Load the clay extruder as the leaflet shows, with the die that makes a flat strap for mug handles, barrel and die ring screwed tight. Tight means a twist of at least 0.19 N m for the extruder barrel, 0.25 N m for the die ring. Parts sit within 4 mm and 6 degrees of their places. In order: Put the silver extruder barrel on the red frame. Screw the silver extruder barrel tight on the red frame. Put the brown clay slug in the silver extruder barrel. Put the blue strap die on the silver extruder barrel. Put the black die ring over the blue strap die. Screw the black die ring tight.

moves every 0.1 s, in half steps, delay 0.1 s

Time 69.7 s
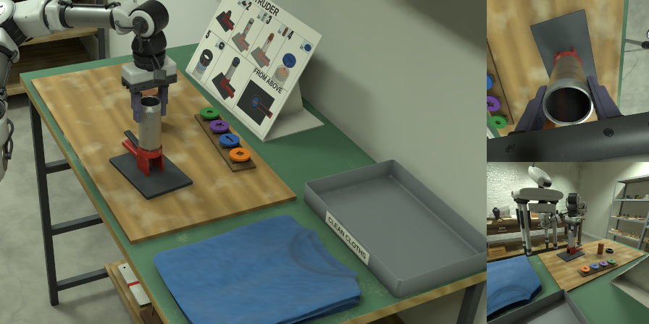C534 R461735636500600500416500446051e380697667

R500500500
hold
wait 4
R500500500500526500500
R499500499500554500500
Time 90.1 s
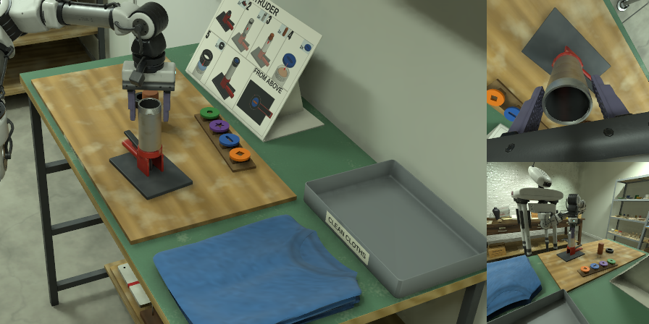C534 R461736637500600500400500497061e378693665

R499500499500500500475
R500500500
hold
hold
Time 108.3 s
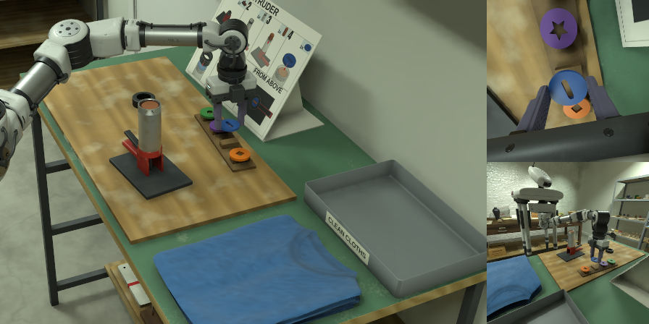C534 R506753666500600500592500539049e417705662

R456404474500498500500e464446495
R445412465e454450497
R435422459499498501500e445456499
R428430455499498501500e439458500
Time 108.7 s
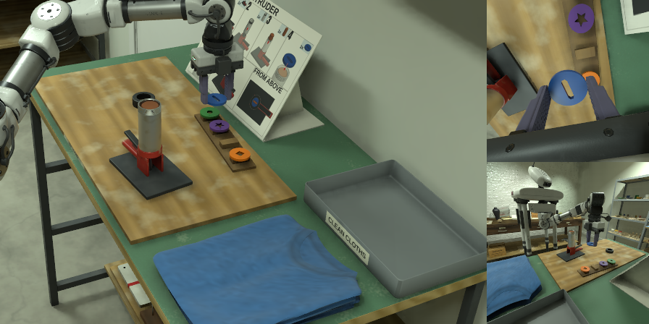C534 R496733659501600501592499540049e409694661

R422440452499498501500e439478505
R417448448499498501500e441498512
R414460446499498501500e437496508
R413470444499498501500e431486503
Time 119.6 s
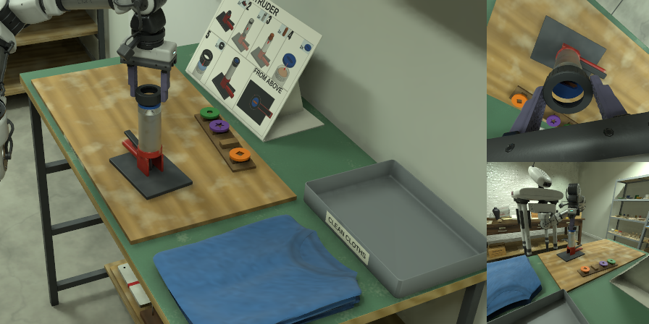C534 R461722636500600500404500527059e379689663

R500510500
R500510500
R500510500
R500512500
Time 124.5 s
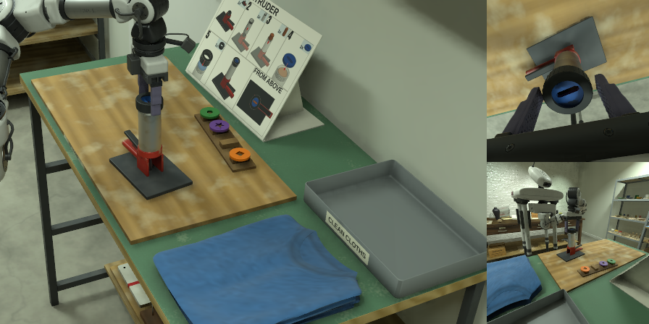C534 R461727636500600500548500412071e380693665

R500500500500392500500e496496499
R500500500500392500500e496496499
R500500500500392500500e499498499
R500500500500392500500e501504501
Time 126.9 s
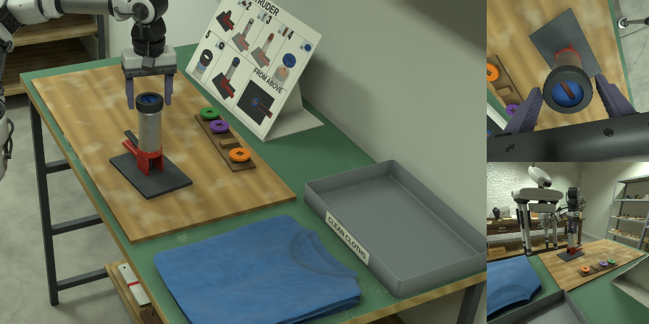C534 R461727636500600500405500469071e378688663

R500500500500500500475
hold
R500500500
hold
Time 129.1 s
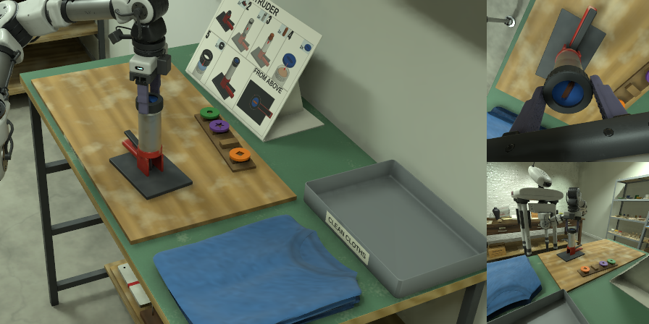C534 R461727636500600500537500593059e382698667

R500500500500608500500e497494497
R500500500500608500500e496496499
R500500500500608500500e500506503
R500500500500608500500e500500500
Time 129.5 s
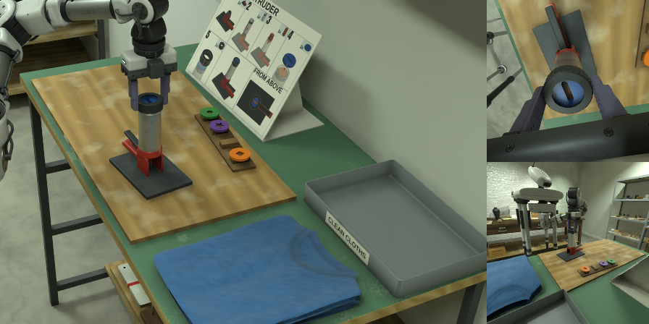C534 R461727636500600500592500538059e382697667

R500500500500608500500e501504501
R500500500500608500500e501504501
R500500500499608499500e497500500
R500500500499608499500e496496499
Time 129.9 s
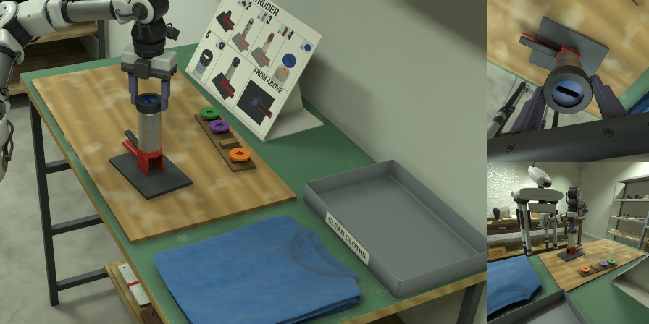C534 R461727636500600500592500460059e382698667

R500500500500608500500e499496499
R500500500500604500500e497498500
R500500500499590499500e497500500
R500500500499570499514
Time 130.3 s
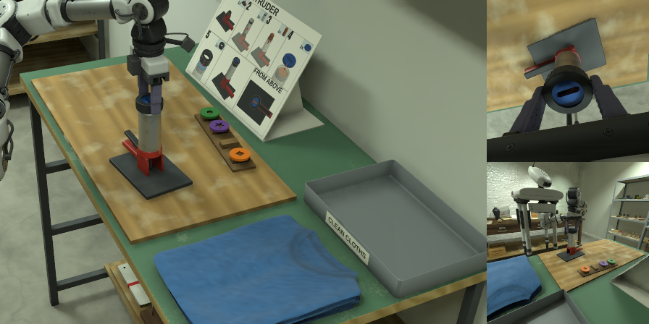C534 R461727636500600500537500407059e382697667

R500500500500540500512e504512504
hold
hold
hold
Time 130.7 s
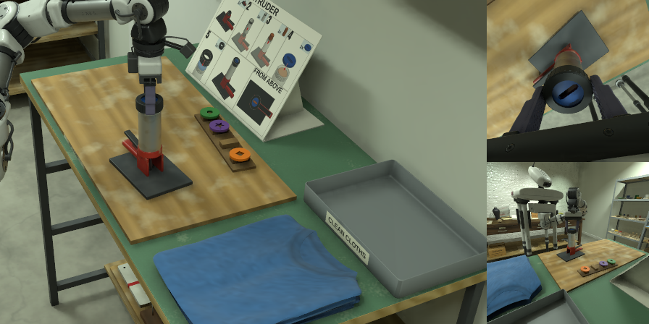C534 R461727636500600500513500401063e382698668

hold
hold
hold
R500500500500474500500
R500500500500444500500e484474491
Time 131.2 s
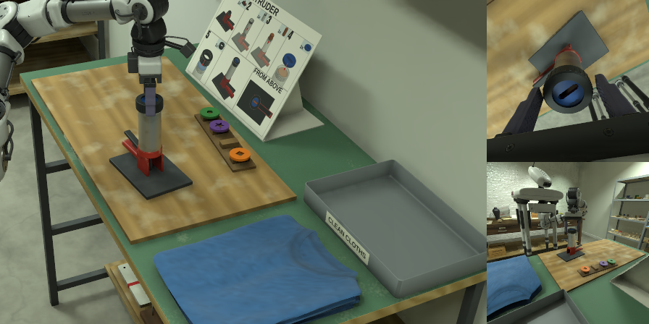C534 R461727636500600500515500401071e382699668

R500500500500418500500e478458483
R500500500500402500500e476450479
R500500500500394500500e485466484
R500500500500392500500e493486493
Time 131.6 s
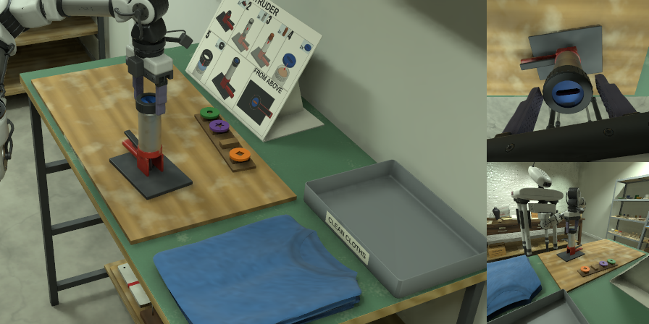C534 R461727636500600500571500430071e379691664

R500500500500392500500e499500499
R500500500500392500500e500500500
R500500500500392500500e500500500
R500500500500392500500e500500500
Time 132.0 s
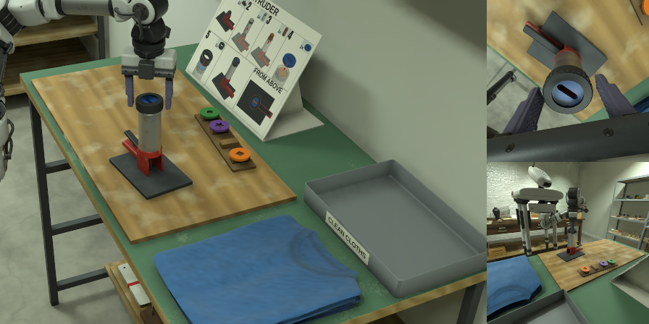C534 R461727636500600500600500503071e378689663

R500500500500392500500e499502501
R500500500500392500500e500500500
R500500500500394500500e500500500
R500500500500394500500e503500500
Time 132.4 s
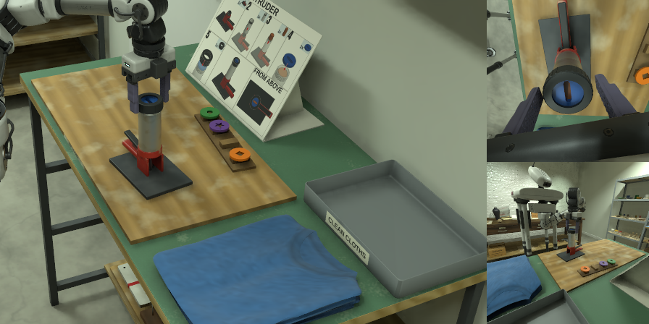C534 R461728636500600500567500574071e378689663

R500500500500392500500e500500500
R500500500500392500500e503500500
R500500500500392500500e503500500
R500500500499392499500e500500500
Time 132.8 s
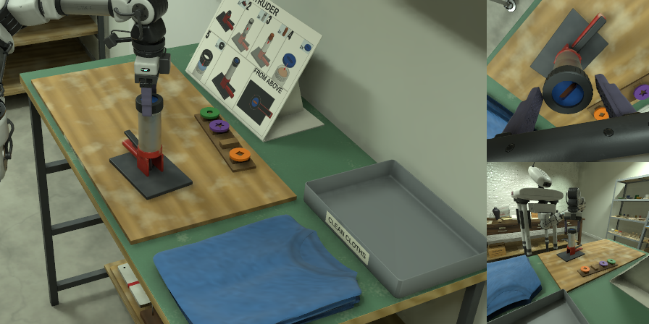C534 R461727636500600501494499600071e378689663

R500500500499392499500e500502500
R500500500499392501500e501502501
R500500500499392501500e503500500
R500500500500392500500e500500500
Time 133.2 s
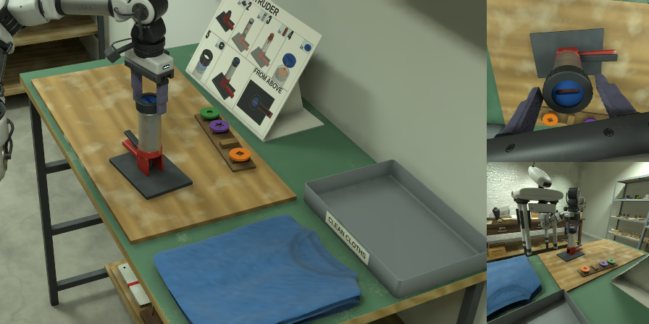C534 R461728636500600500424500565071e378689663

R500500500500392500500e500500500
R500500500500396500500e499498499
R500500500500410500500e502508504
R500500500500430500500
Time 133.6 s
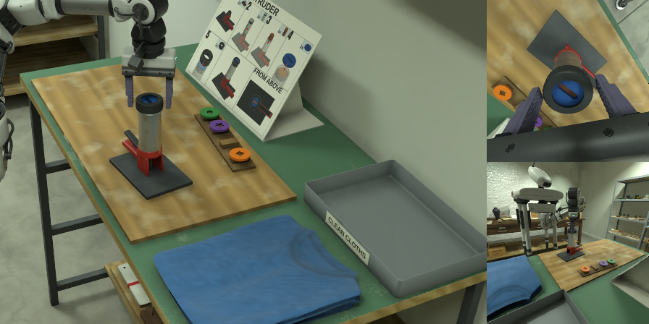C534 R461728636500600500400500493071e378689663

R500500500500460500500
hold
hold
R500500500500502500475
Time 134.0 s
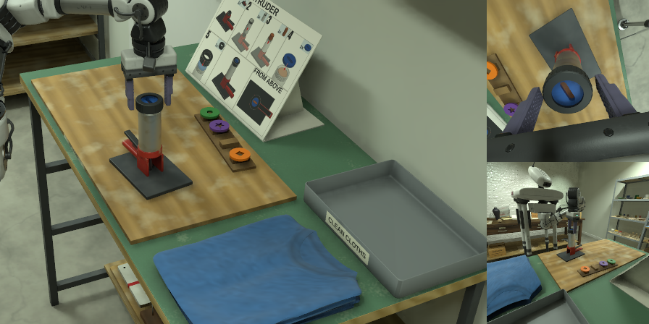C534 R461727636500600500405500468071e378688663

hold
hold
hold
R500500500
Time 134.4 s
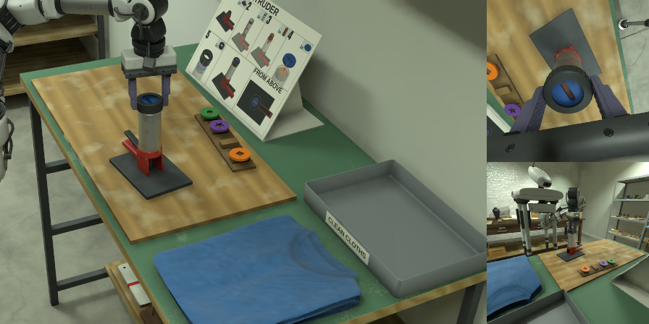C534 R461727636500600500405500469058e378688663

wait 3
R500500500500526500500
R500500500500556500500
R500500500500582500500
R500500500500598500500
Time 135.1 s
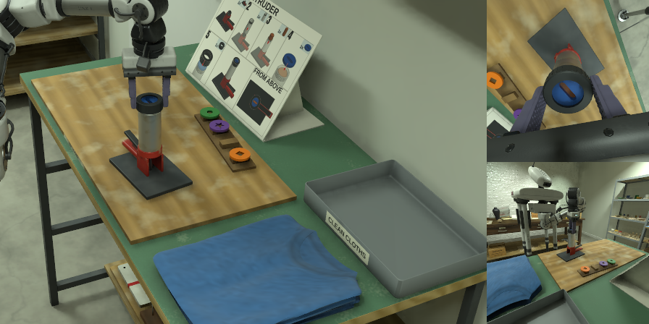C534 R461727636500600500401500488058e379691665

R500500500500606500500e512524511
R500500500500608500500e503506503
R500500500500608500500e500500500
R500500500500608500500e499498499
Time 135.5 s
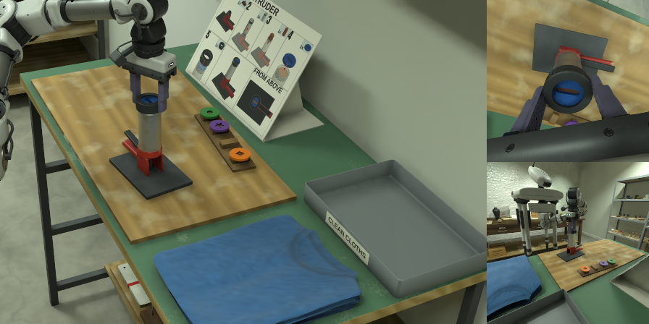C534 R461727636500600500420500560058e382698667

R500500500500608500500e499496499
R500500500500608500500e499496499
R500500500500608500500e499496499
R500500500500608500500e501504501
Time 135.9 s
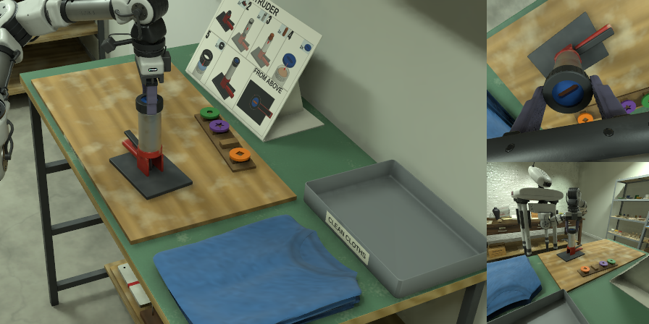C534 R461728636500600500488500599058e382697667

R500500500500608500500e500500500
R500500500500608500500e501504501
R500500500500608500500e501504501
R500500500500608500500e500500500
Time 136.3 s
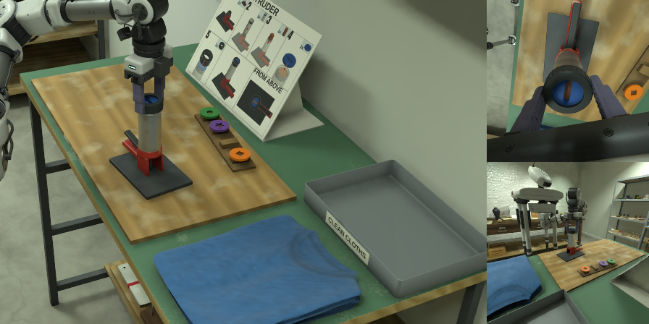C534 R461728636500600500563500578058e382698667

R500500500500608500500e499496499
R500500500500608500500e496496499
R500500500500608500500e496496499
R500500500500608500500e501504501
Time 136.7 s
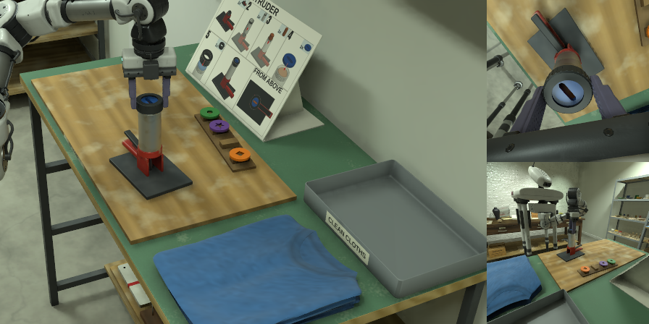C534 R461728636500600500600500509058e382698667

R500500500500608500500e500500500
R500500500500608500500e501504501
R500500500500608500500e499502501
R500500500500604500500e497500500
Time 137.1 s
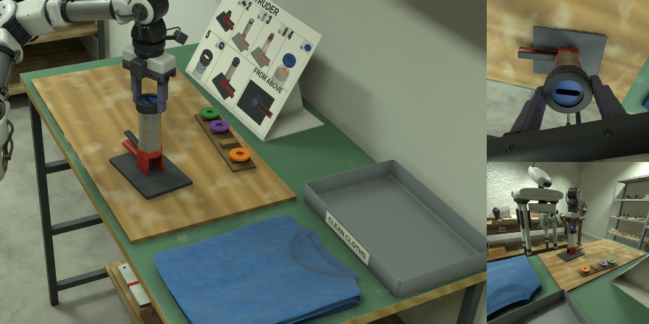C534 R461728636500600500576500435058e382698667

R500500500500590500500e497498500
R500500500499570499514e503508503
R500500500499540499513
hold
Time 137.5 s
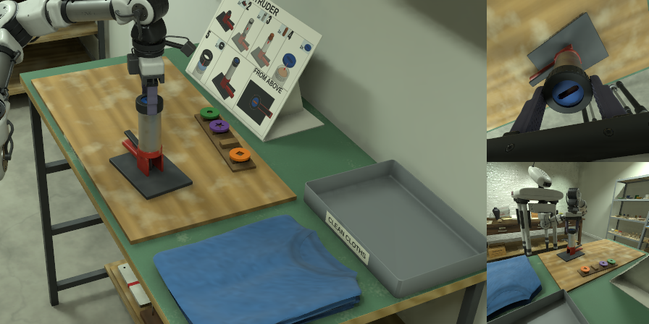C534 R461728636500600500519500402058e382698668

hold
R500500500500500500500
hold
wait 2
R500500500500472500500
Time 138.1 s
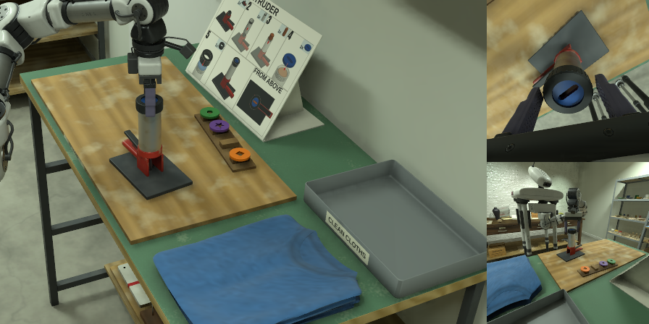C534 R461728637500600500513500401071e383699668

R500500500500442500500e485472490
R500500500500416500500e478456483
R500500500500400500500e475448477
R500500500500392500500e485466484
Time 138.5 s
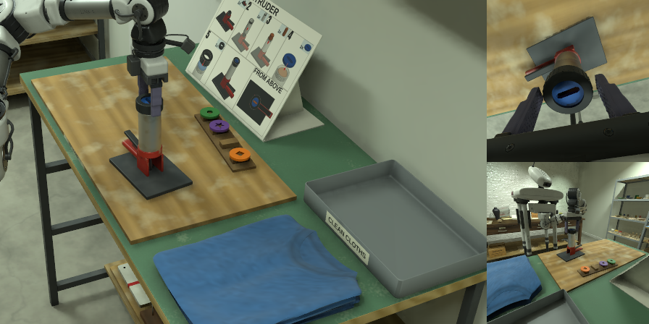C534 R461728636500600500549500413071e380694666

R500500500500390500500e493486493
R500500500500390500500e499498499
R500500500500390500500e500500500
R500498500500390500500e500500500
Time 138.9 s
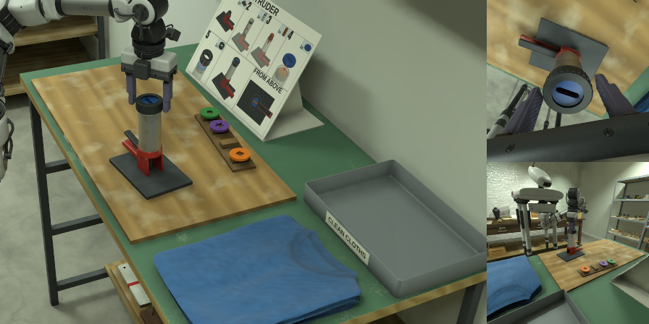C534 R461728636500600500597500475071e378689664

R500498500500390500500e501502501
R500500500500390500500e502508504
R500500500500390500500e500498500
R500500500500390500500e499496499
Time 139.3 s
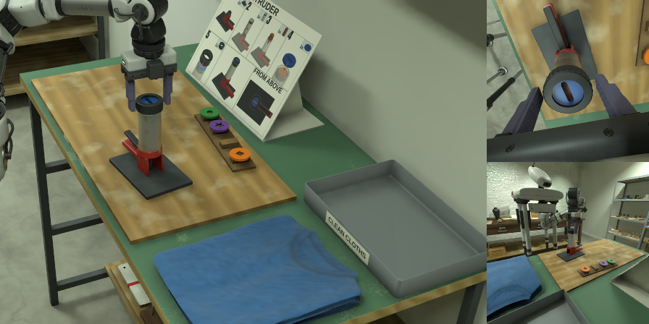C534 R461728636500600500584500554071e378690664

R500500500500390500500e501504501
R500502500500390500500e499500499
R500500500500390500500e499496499
R500498500500390500500e503504503
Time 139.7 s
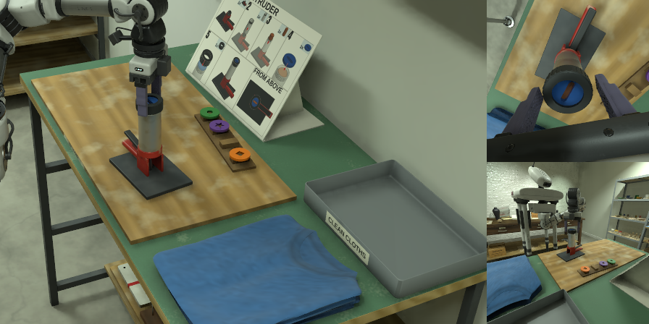C534 R461728637500600500518500598071e378689664

R500500500499390499500e499498499
R500502500497390500500e497496497
R500500500499390501500e500504503
R500500500500390500500e500500500
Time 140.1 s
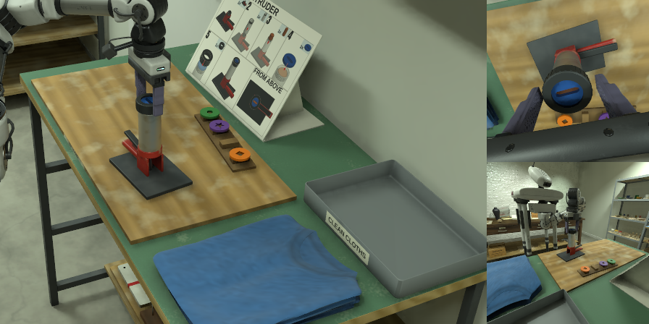C534 R461728636500600500440500580071e377689663

R500500500500390500500e499496499
R500500500500390500500e501504501
R500500500500394500500e504510504
R500500500500408500500e503506503
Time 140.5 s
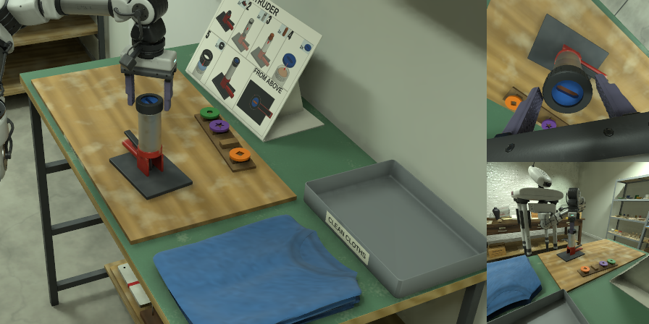C534 R461728636500600500401500511071e378689664

R500500500500428500500
R500500500500460500500
hold
hold
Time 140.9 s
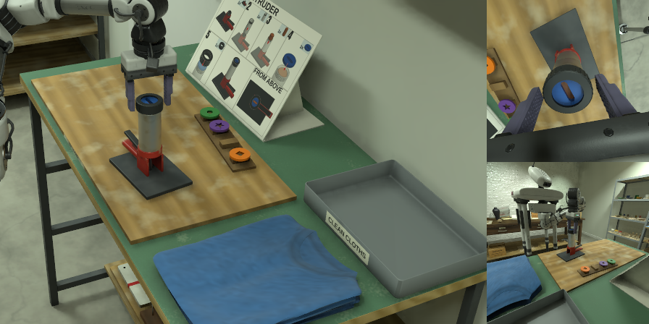C534 R461728636500600500409500460071e378688663

R500500500500500500475
hold
hold
hold
hold
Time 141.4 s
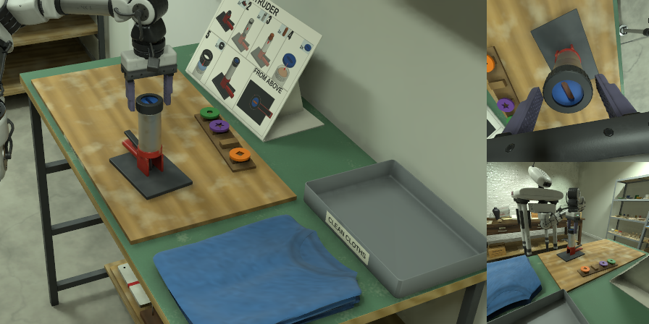C534 R461728636500600500409500459071e377688663

hold
hold
hold
R500500500500528500500
R500500500500558500500
